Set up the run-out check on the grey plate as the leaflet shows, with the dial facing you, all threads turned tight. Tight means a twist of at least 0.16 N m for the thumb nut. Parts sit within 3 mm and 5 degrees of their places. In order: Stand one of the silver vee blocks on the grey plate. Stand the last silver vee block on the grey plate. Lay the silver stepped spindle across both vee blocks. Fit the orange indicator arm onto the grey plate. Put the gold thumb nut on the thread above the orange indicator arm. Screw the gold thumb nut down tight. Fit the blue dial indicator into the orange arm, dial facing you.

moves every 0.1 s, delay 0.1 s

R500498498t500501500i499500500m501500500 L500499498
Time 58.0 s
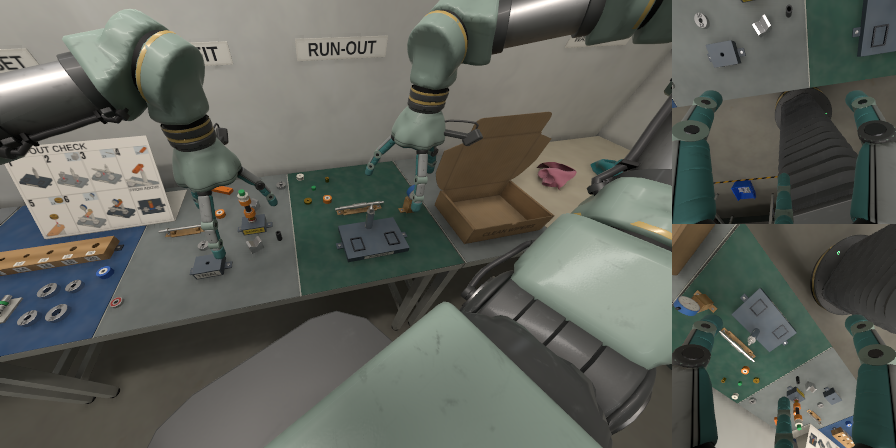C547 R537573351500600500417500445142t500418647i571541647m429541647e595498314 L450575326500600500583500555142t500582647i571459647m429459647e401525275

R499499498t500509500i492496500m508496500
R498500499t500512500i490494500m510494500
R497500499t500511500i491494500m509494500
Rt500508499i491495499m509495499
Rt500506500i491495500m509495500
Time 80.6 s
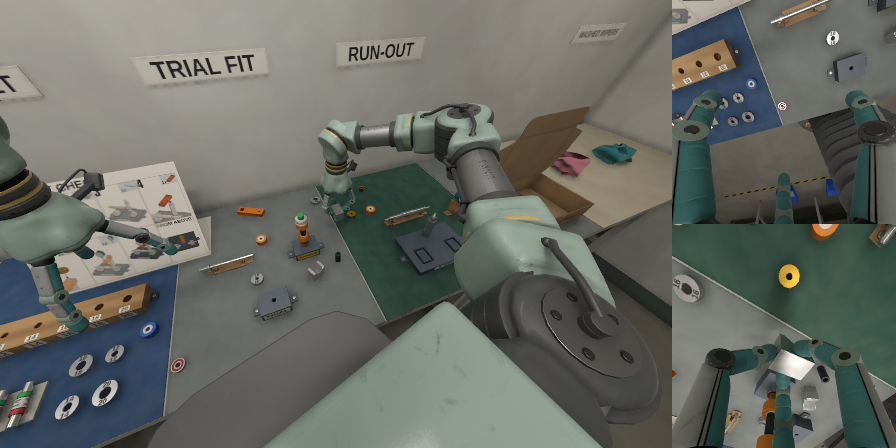C547 R505627381499600501538501408024t500483643i520509645m481510645e566548351 L408580299500600500583500556142t500582647i571459647m429459647e371529239

R551498435499501499500
R550501435t500522487
R549506436499502499500
R539518447
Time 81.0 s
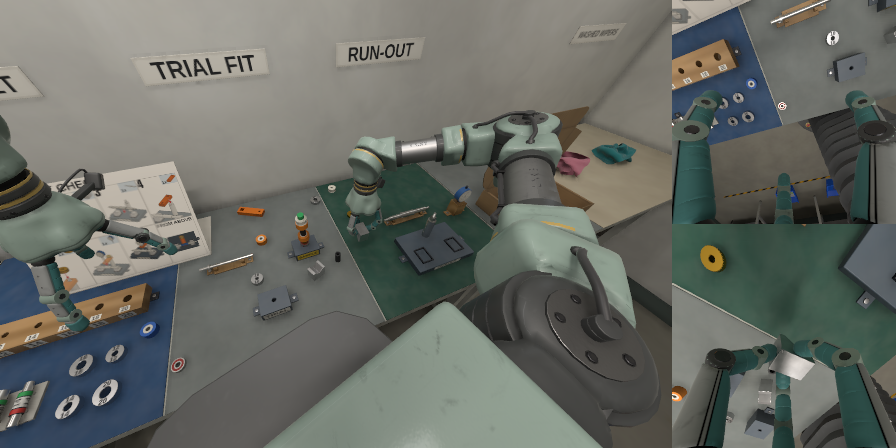C547 R522628360500600501537501407024t500483643i519510645m481510645e588550342 L408580299500600500583500556142t500582647i571459647m429459647e371529240

R523532467e517513490
R509538486t500521488i460484469m540483469e500513500
R501533497e491509506
R499521500e492507505
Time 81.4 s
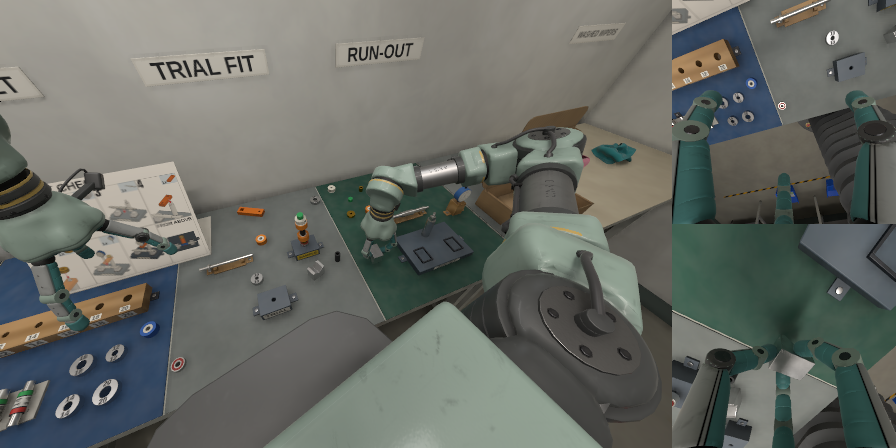C547 R528640352500600500536500407024t500483643i519510645m481510645e592554340 L408580299500600500583500556142t500582647i571459647m429459647e370529240

hold
hold
R500497498
Rt500520489i459484468m541484468
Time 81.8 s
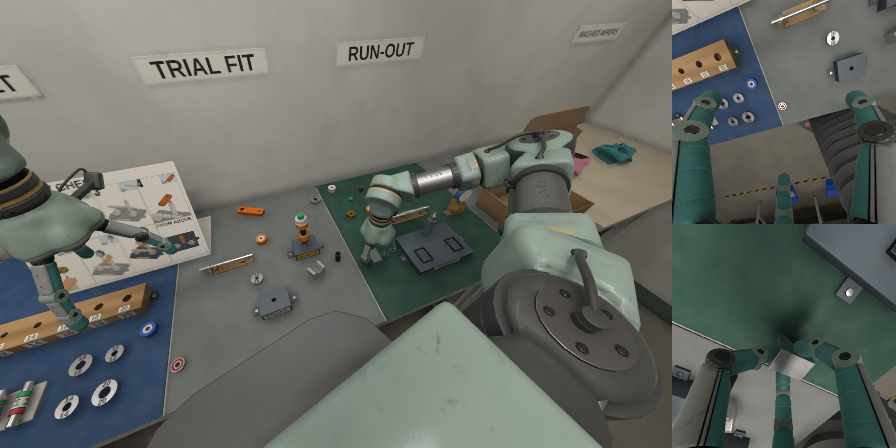C547 R528642352500600500537500407024t500483643i519510645m481510645e592555340 L408580299500600500583500556142t500582647i571459647m429459647e371529240

hold
hold
hold
R499497499
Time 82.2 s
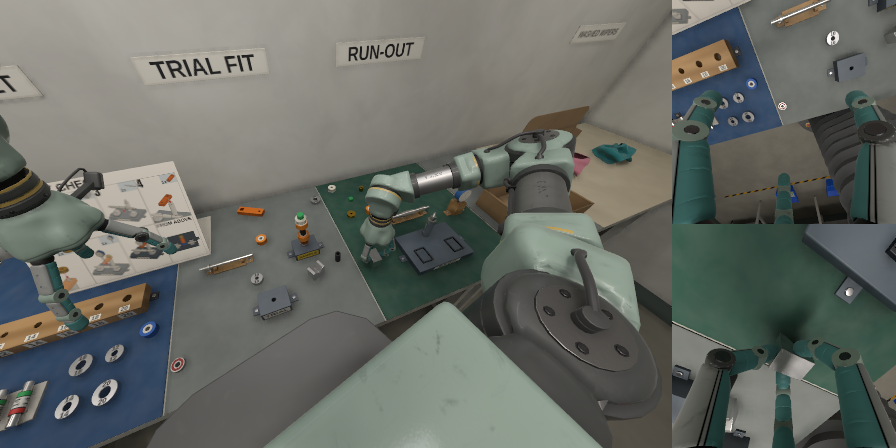C547 R528642352500600500537500407024t500483643i519510645m481510645e591555340 L408580299500600500583500556142t500582647i571459647m429459647e371529240

hold
hold
Rt500519490i458485467m541484467
R499498499
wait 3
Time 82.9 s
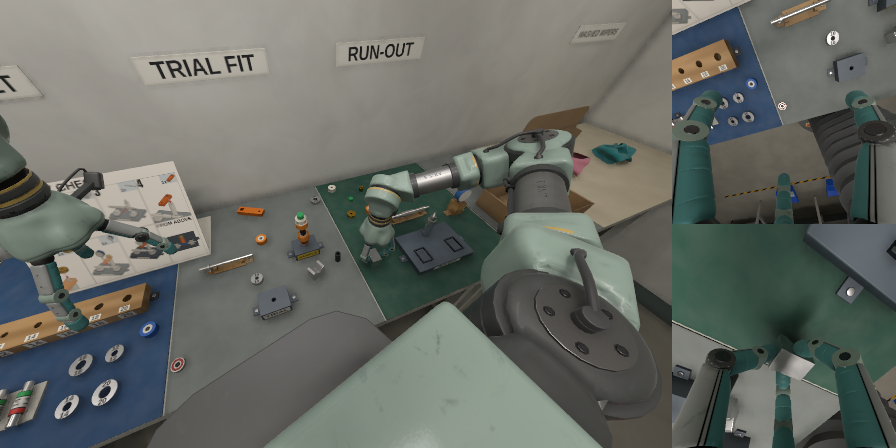C547 R528642352500600500536500407024t500483644i519510645m480510645e591555341 L408580299500600500583500556142t500582647i571459647m429459647e371529240

R499497500497500499500
R499498501492500497500
R498499504487500495500t500518490
R497500506482500493500
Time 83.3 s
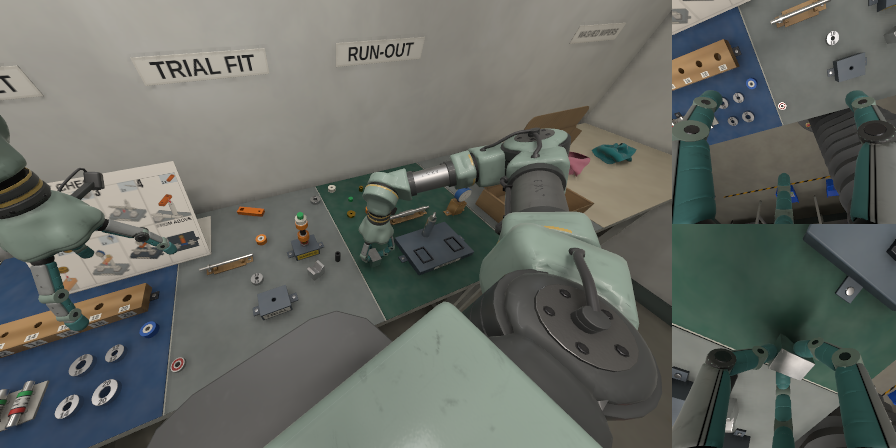C547 R528643353503600492536492407024t500483644i519510645m480510645e588555342 L408580299500600500583500556142t500582647i571459647m429459647e371529240

R496500507479500492500
R496501507478500492500
R496502507478500492500t500517491i458485467m542485467
R497502506479500492500
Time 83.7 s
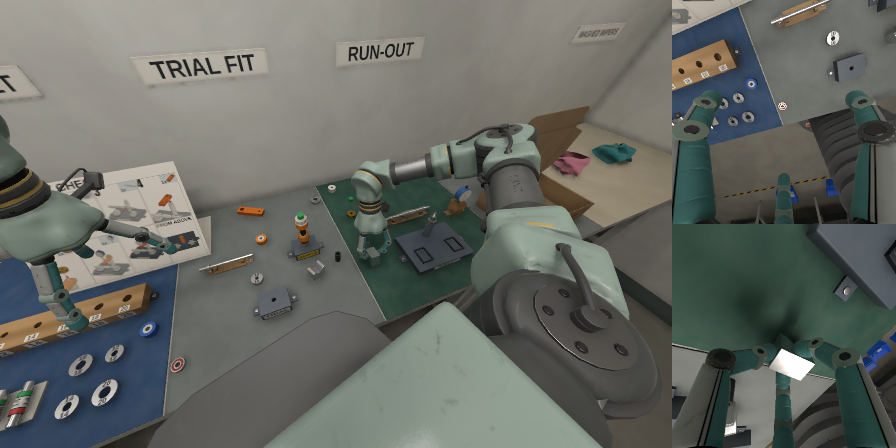C547 R527644355512594467534465413024t500483644i519510645m481510645e577555348 L408580299500600500583500556142t500582647i571459647m429459647e371529240

R497502505481500492500
R497502504485500494500
R497501503490500496500
R499501501494500497500
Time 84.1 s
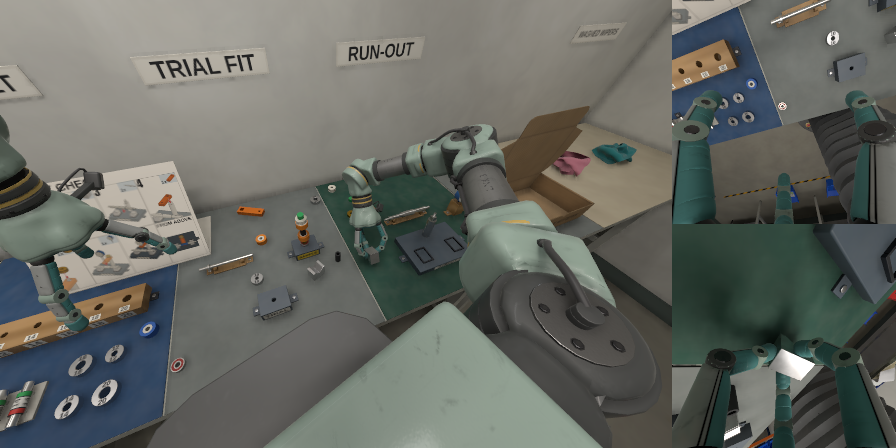C547 R526645356519584449531446422024t500483644i519510645m481510645e565558352 L408580299500600500583500556142t500582647i571459647m429459647e371529240

hold
Rt500516492i458486467m542486468
R500499499500500500500
hold
